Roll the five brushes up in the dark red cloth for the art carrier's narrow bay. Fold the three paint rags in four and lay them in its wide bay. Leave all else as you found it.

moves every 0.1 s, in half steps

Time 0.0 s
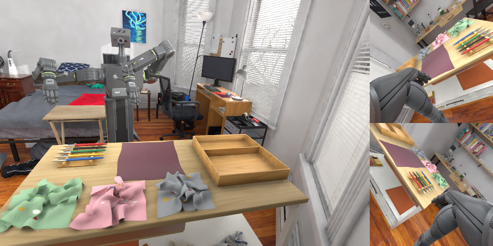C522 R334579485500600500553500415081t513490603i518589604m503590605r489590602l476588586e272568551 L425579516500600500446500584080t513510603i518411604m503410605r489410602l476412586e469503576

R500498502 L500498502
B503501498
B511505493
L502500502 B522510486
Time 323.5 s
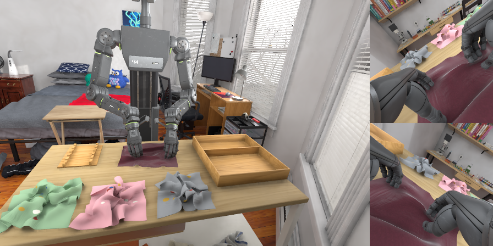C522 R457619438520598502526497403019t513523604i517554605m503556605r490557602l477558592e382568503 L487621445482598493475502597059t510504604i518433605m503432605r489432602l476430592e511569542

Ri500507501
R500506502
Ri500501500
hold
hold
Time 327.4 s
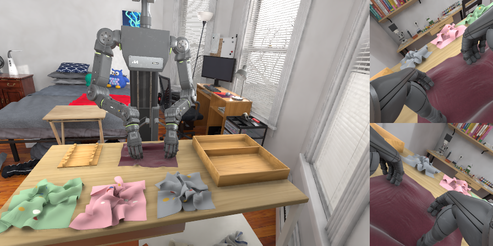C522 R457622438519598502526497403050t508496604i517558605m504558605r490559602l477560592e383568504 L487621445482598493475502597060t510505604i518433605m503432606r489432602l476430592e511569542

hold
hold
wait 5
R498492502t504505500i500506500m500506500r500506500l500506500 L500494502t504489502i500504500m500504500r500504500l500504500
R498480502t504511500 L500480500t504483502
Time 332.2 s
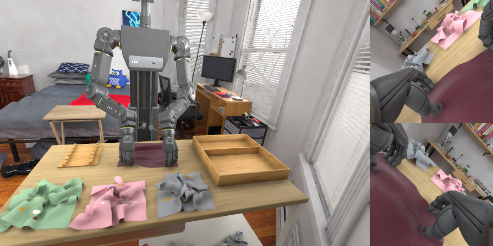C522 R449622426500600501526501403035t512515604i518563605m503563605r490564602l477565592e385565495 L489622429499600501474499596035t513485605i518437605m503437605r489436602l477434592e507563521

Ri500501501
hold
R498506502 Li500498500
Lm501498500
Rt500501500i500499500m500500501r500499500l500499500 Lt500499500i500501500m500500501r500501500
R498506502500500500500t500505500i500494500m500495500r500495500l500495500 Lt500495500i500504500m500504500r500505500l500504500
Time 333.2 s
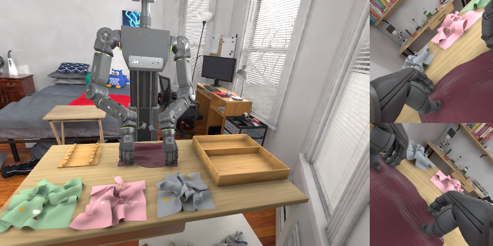C522 R449622426500600498526498403023t512521604i518557606m504557605r490557602l476558592e385565496 L489622429499600500474500596024t513480605i518442605m503443605r489444602l477440592e507564522

Rt500504500i500493499m500495500r500495500l500495500 Lt500495500i500505500m500505500r500505500l500505500
Rt500504500i500493499m500495500r500495500l501495500 L498506502t500495500i500505500r500505500l500505500
Rt500504500i500493500m500495500r500495500l501495500 Lt500495500i500505500m500505500r500505500l500505500
Rt500505500i500495500m500495500r500495500l500495500 Lt500494499i500506499m500505500r500505500l500505500
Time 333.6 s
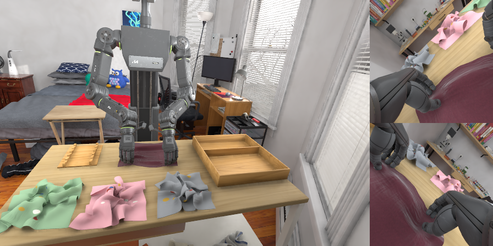C522 R449622426500600499526499403016t512522605i518550606m503552606r490551602l477552592e385565496 L489622429499600500474500596018t513477605i518444606m503448605r489450602l477446592e507563521

Rt500506500i500495500m500494500r500495500l500495500 Lt500493499i500507499m500505500r500505500l500505500
Rt500506500i500494500m500494500r500495500l500495500 L501506504t500493499i500502499m500505500r500505500l500505500
Rt500507500i500494500m500494500r500495500l500495500 Lm500505500r500505500l500505500
Rt500507500i500493499m500494500r500495500l500495500 Lt500499500m500505500r500505500l500506500
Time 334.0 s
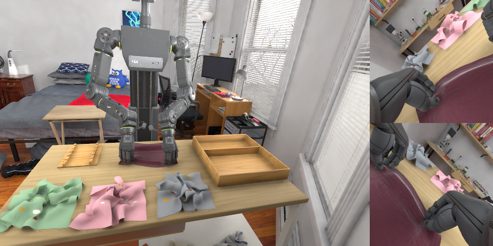C522 R449622426500600499526499403003t513528605i518544606m503545606r490545602l477545592e385565496 L489622429499600500474499596010t513473605i518447605m503454605r489456602l477452592e507564522

Rt500507500i500493498m500494500r500495500l500495500 Lm500505500r500505500l500506500
Rt500508499m500494499r500495500l500495500 Lt499501500i500499501m500505500r500505500l500506500
Rt501507498m500498499r500496500 Lm500506500l500505500
R498506500t502524490i498488495m501494497 L500506502i500499500
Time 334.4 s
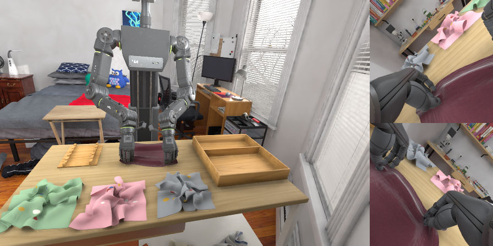C522 R449622426500600499526499403000t512531605i518541605m503540605r489539602l476540592e385565496 L489622429500600500474499596009t513475605i518447606m503459606r489461602l476459592e507563521

Rt505537479i497480489m501491494 L500506502500500500500t500485496i500506498m500503498r501497500l501498500
Rt507541473i495476486m501489493 Lt502469487i499514495m501506496
Rt507533476i495481488 Lt505460476i499520491m501509493
Rt507531477i496481488 Lt505466478i499517492r500499500
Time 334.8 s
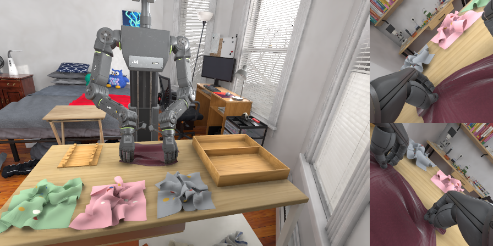C522 R449622426500600499526499403000t512544601i518537604m503538604r490539602l476540592e385565496 L489622429500600500474500596000t515465602i517452603m504459604r490458602l477457592e507564522

Rt507530478
Rt507528479 Lm500511494r500501500l500501500
Rt507527480
Lt502468479m500512494
Lr500501500
hold
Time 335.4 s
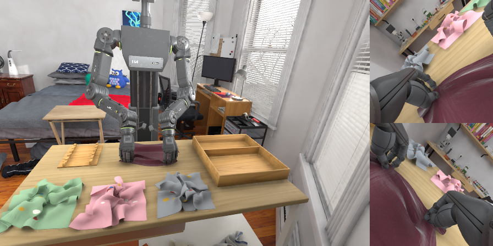C522 R449622426500600499526499403000t512545600i518537603m503538604r490539602l476540592e385565496 L489622429500600500474500596000t517463602i523453604m504460604r490459602l477458592e507564522

Ll500501500
Li494517492r500501500
hold
hold
Li498519491
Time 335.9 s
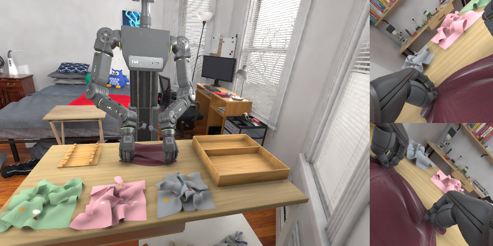C522 R449622426500600499526499403000t512545600i518537603m503538604r490539602l476540592e385565496 L489622429500600500474500596000t515462602i518451604m504460604r490460602l477458592e507564522

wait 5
R498494500 L498496502500500498500
R498486500498500498500 L498488502
R500478500 L499480504498502498500m501511494
R500474502 L499474506496502499500i499521490m501511494l500501500
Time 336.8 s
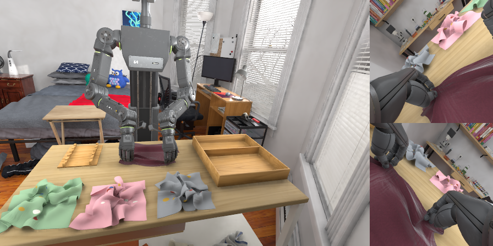C522 R449621425501600498526498403000t512546600i518536603m503538604r490539602l476540592e384565496 L489621429500600500474500597000t515460601i517450605m504462604r490460602l477458592e507564522

R503476504498500498500 L499474508494500499500t503471480
R503480504 L501478508494500499500t503471480r500501500
R503488504498500500500 L501486506496500499500
R500494502498500500500t502503500i499498498m500499499r500501500l500501500
